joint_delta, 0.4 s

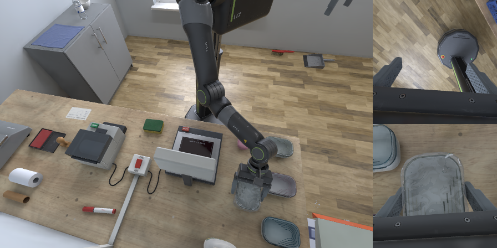R joints 32 11 60 -13 -72 -127, 661 -358 50, 36 -38 -85, -73 -68 0, 96. L joints -9 146 141 126 -43 37, 311 320 389, 0 0 -100, 0 -100 0, 110. Torso joints 867. Camera 663 -584 771, -47 23 -85, 52 85 -6

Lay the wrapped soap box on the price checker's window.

R482492600497420482492 L499502499501501498500
